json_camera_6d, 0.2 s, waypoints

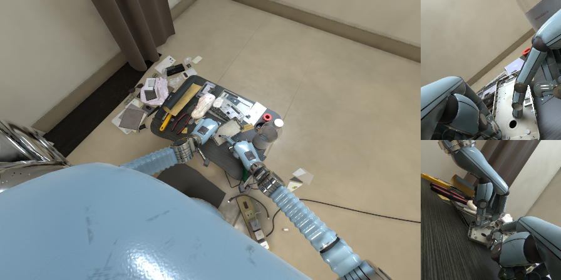R 105 48 682, -18 21 96, -35 -93 14, 0, tips 34 119 86, 32 166 127, 6 63 69, -9 58 62, -21 58 56. L 22 -40 692, 10 24 96, -56 82 -15, 0, tips 19 -81 126, 18 -93 127, 7 -70 74, -9 -63 63, -21 -62 56. Camera 926, 0 -36 -93
{"right": {"position": [0.105, 0.048, 0.682], "rotation": [-0.920, 0.309, -0.241, -0.348, -0.928, 0.137], "gripper": 0.000, "thumb": [0.034, 0.119, 0.086], "index": [0.032, 0.166, 0.127], "middle": [0.006, 0.063, 0.069], "ring": [-0.009, 0.058, 0.062], "little": [-0.021, 0.058, 0.056]}, "left": {"position": [0.022, -0.040, 0.692], "rotation": [0.825, 0.520, -0.219, -0.555, 0.819, -0.146], "gripper": 0.000, "thumb": [0.019, -0.081, 0.126], "index": [0.018, -0.093, 0.127], "middle": [0.007, -0.070, 0.074], "ring": [-0.009, -0.063, 0.063], "little": [-0.021, -0.062, 0.056]}}

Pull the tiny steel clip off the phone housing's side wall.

{"right": {"position": [0.108, 0.058, 0.694], "rotation": [-0.924, 0.305, -0.230, -0.353, -0.912, 0.207], "gripper": 0.000, "thumb": [0.034, 0.119, 0.086], "index": [0.029, 0.148, 0.136], "middle": [0.006, 0.063, 0.069], "ring": [-0.010, 0.058, 0.063], "little": [-0.020, 0.058, 0.056]}, "left": {"position": [0.022, -0.040, 0.696], "rotation": [0.777, 0.578, -0.249, -0.619, 0.775, -0.131], "gripper": 0.000, "thumb": [0.016, -0.085, 0.125], "index": [0.019, -0.089, 0.126], "middle": [0.008, -0.068, 0.073], "ring": [-0.010, -0.064, 0.063], "little": [-0.020, -0.062, 0.056]}}
